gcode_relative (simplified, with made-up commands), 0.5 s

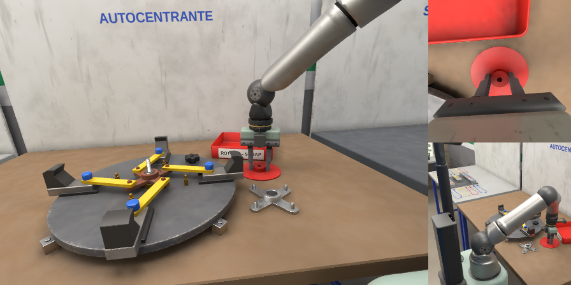R 581 147 16, 0 0 -100, -32 -95 0, 39. Camera -4 332 287, 95 -8 -30, -9 -99 -5

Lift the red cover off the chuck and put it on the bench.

G91 G1 X0.6 Y1.2 Z23.7 A0.1 B-0.2 C-0.1 S56.2
